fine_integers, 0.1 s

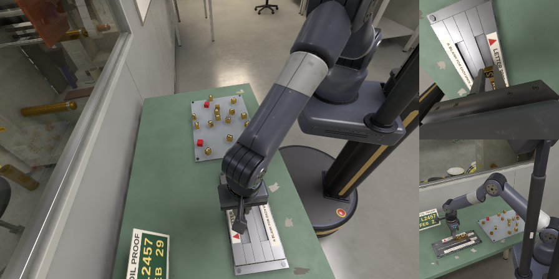R 310 524 53, 0 0 -100, 92 40 0, 20. Base. Camera 280 733 594, 27 -60 -75, -95 -30 -10
30977,52433,5262,17177,26261,32,1998,0,0,0

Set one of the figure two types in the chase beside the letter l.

31005,52386,4378,17175,26262,26,0,1,-12,0
